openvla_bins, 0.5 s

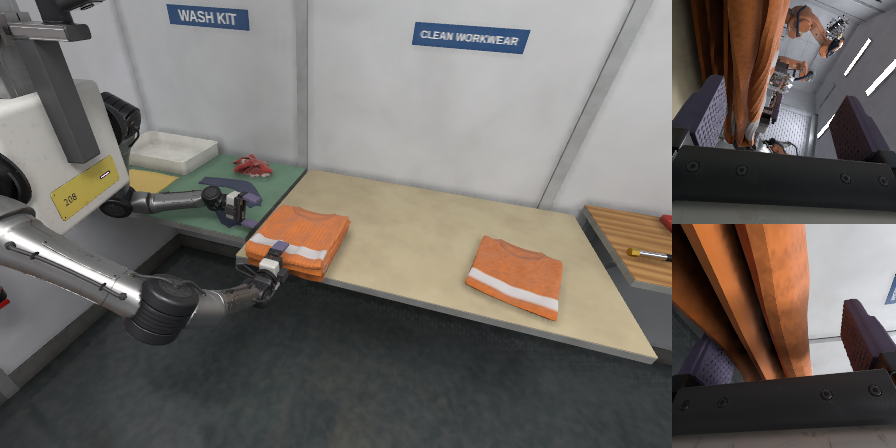R -173 110 1055, 32 -50 80, 6 -84 -54, 94. L -301 -43 1196, 93 31 -18, 19 -85 -49, 94. Base. Camera 1555, 5 -82 -57

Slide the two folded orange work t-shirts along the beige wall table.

130 109 119 120 126 131 255 129 133 130 128 128 128 255 128 128 128
